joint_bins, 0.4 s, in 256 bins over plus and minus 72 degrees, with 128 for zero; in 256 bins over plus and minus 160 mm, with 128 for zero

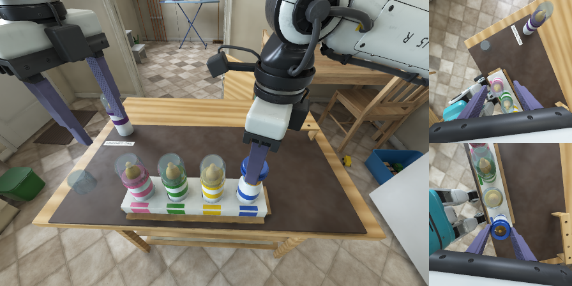R joints 100 29 -77 114 -74 102 -158, 358 -86 1033, 0 0 -100, 91 -41 0, 56. L joints 111 47 -79 104 -68 111 132, 401 215 1109, -1 0 -100, 93 -36 -1, 75. Torso joints 343. Base. Head 0 46. Camera 151 0 1314, 70 0 -72, 0 -100 0

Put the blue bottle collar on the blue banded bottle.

124 130 126 131 124 125 129 79 128 128 128 128 128 128 128 149 128 128 128 128 128 128
